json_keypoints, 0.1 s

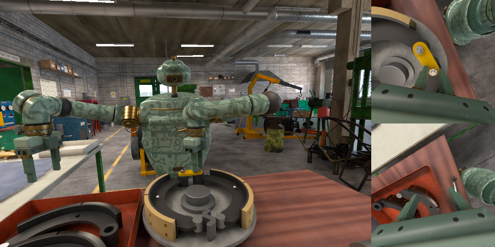R 510 -413 153, -1 -1 -100, -99 14 1, 74. L 431 78 107, 0 0 -100, -81 59 0, 26. Base. Camera 1040 13 358, -99 4 -14, 5 100 -4
{"right": {"points": [510.8, -412.3, 273.1, 556.7, -419.9, 152.9, 463.3, -406.5, 153.3]}, "left": {"points": [431.1, 77.0, 227.1, 411.9, 91.2, 107.2, 449.5, 63.9, 107.0]}, "base": [0.0, 0.0, 0.000]}

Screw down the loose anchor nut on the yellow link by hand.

{"right": {"points": [510.7, -412.2, 273.1, 556.6, -419.9, 152.9, 463.2, -406.5, 153.4]}, "left": {"points": [429.9, 77.8, 226.5, 407.3, 81.4, 106.5, 453.2, 74.6, 106.6]}, "base": [0.0, 0.1, 0.000]}
